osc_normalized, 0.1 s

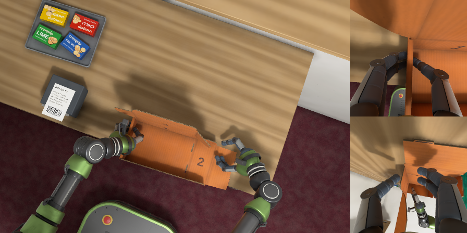R 595 -195 825, 9 71 -70, -96 -13 -26, 36, tips 0 -27 145, 12 26 147, -12 26 147. L 541 127 825, 52 4 -85, 7 -100 0, 5, tips 0 12 144, 12 -10 146, -12 -10 146. Base. Camera 427 -82 2309, 14 6 -99, 40 -92 0

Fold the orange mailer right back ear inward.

[-0.002, 0.002, -0.005, 0.000, 0.000, 0.000, 0.43, 0.000, 0.000, 0.000, 0.000, 0.000, 0.000, 0.000, 0.000, 0.000, -0.011, -0.001, 0.051, -0.005, 0.012, -0.006, 0.86, 0.000, 0.012, 0.002, 0.000, -0.015, 0.002, 0.000, -0.008, 0.001, 0.000, 0.000, 0.000]
